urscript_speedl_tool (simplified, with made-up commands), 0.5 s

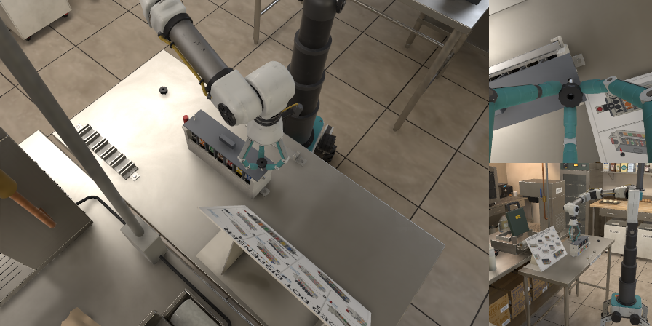R 52 841 463, 0 100 0, 0 0 -100, 22, tips 0 -18 199, 16 9 199, -15 8 199. Base. Camera 998, 1 88 48, 100 -1 0

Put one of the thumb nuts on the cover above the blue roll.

speedl(in_tool([0.004, -0.001, 0.013, -0.01, 0.00, -0.14]), a=5)
rq_move(244)
set_thumb([0.000, 0.000, 0.000])
set_index([0.000, 0.000, 0.000])
set_middle([0.000, 0.000, 0.000])
set_base([0.000, 0.000, 0.000])
